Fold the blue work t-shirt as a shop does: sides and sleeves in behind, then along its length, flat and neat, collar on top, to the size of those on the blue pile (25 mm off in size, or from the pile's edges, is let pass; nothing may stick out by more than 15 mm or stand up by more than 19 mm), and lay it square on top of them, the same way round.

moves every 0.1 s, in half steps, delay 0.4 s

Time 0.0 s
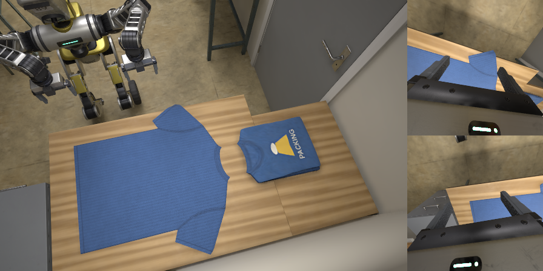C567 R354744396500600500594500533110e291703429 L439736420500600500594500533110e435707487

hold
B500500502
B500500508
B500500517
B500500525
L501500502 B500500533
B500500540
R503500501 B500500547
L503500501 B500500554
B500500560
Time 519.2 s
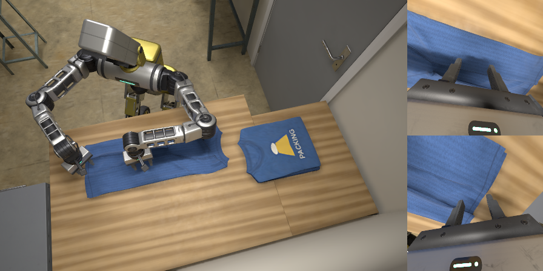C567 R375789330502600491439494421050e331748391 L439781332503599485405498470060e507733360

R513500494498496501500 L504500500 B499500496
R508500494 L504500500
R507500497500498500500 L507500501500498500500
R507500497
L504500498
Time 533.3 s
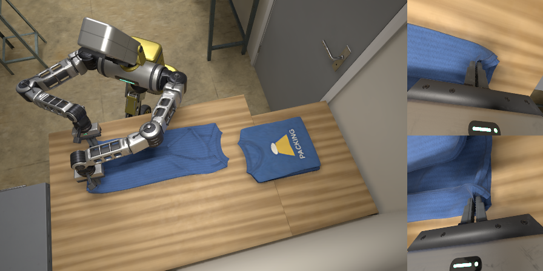C567 R379793357510593464403501476006e311755411 L388794315502598480403497476003e454741353

R500498500 L500498500
R503492501501500497500 L503492501
R507486501 L507486501498500501500
R510482502 L512482501499500503500
R512478503 L512478503499502503500
R512476503499498498500 L512476503
R514476503 L512474503499500503500
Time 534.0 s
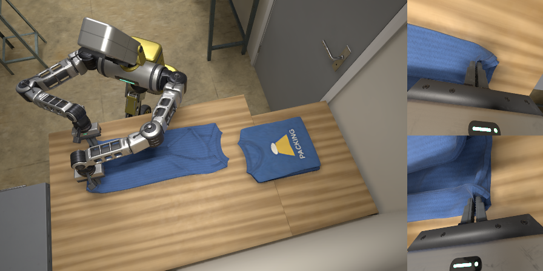C567 R379793357511593464403502476006e311755411 L388793315502598480403497476003e454740354

R512476503 L512476503
R512478503502500499500 L512478501499500503500
R510482502 L510482502
R507486501 L509486500
hold
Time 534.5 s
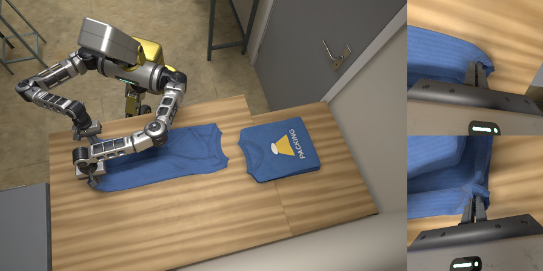C567 R383786358512593464403503475006e313751409 L392786316499598479403494477003e460736353

L500498500
hold
hold
R500500500
R502498499 L501498502
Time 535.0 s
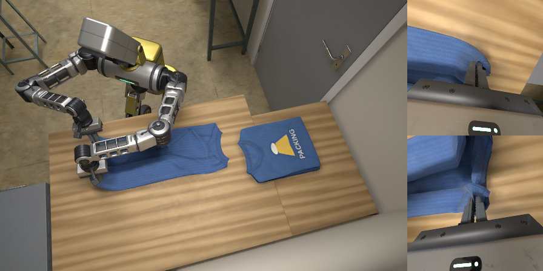C567 R385782359513593465403504475006e314750407 L394783316498598479403493477003e462735353

R507490501499500498500 L507492501498500501500
R514484503 L514484503496500502500
R519480503 L519478503
R519476503 L519476505499500503500
R521474504 L522474506499500503500
R526472504501500497500 L524472505496502502500
R527472506 L528470505496502502500
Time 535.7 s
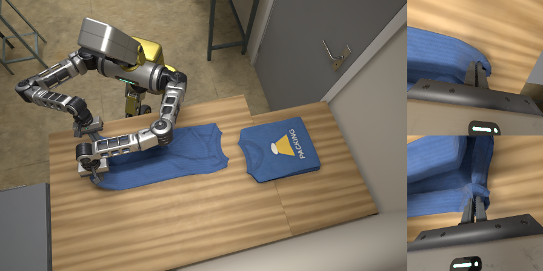C567 R387779359513593464403504475006e316748406 L396780317498597477403492477003e466733353

R529472507 L531472506497500503500
R533470505499500498500 L531470506497500503500
R533470505 L534470507497500503500
R534470507501500497500 L536470508496500502500
R539472509501500497500 L538470507495500502500
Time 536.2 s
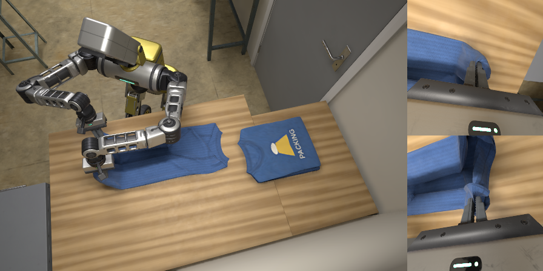C567 R393773360514593465403505475006e320744403 L403773318495597475403490478003e472730353

R541470508 L540470507495500504500
R543470508499500498500 L543470508495500504500
R544470507498500496500 L543472509495500502500
R545472509 L545472509495500502500
R546472510498500496500 L546474510495500502500
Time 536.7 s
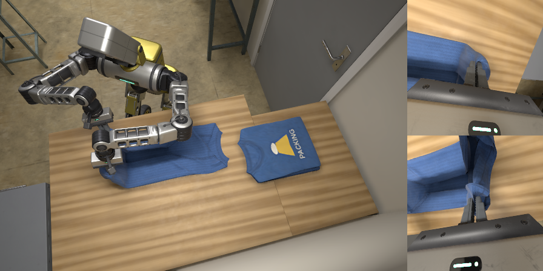C567 R404764362516592465403507475006e329737398 L413764320492595470403485479003e486727356

R546476510 L546476510495500502500
R545480509501498497500 L545478509496502502500
R545484509501498497500 L545484509497502503500
R543488508498500496500 L543488508497500503500
R541490508498500496500 L541490508496500502500
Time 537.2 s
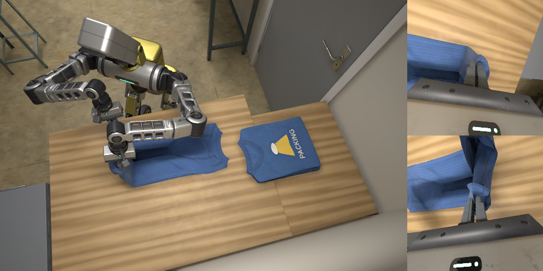C567 R417756365518592464404509475006e340730394 L426756323489593465404481480003e499726360

R538492507 L538494507496500502500
R538494507499500498500 L536494508496500502500
R535494506498500496500 L535494506496500502500e536504522
R533494505 L534496507496500502500
R531496506 L531496506497500503500
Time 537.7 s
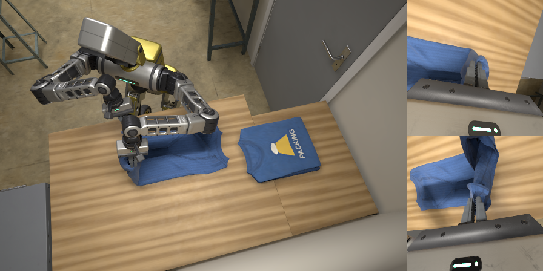C567 R428753367520591464404511474006e349727392 L437753325487591462404478481003e510728364

R529498507499500498500 L528496505
R527498506 L527498506498500501500
R522498506 L524498505
R521498504501500497500 L521498504498500501500
R519500503 L517500504
